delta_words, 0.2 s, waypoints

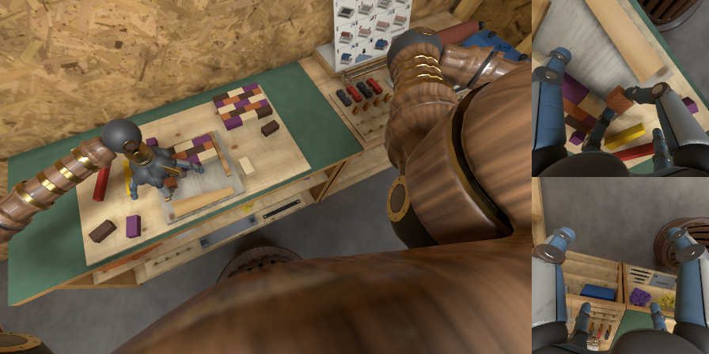R 680 608 246, 0 100 0, -100 0 10, 195, tips 0 -110 179, 109 0 179, 0 109 179, -109 0 179. L -337 739 318, 0 100 0, 42 0 -91, 30, tips 0 25 178, 116 0 177, 0 -25 178, -118 0 176. Base. Camera 836, 0 91 42, 100 0 0

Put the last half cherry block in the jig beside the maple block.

R right 0t500500500i500500500r500500500 L left 4 down 22 near 1 tipaway 2 tipleft 2 close 15t500493497i500500500m501510495r500500500 B500500500
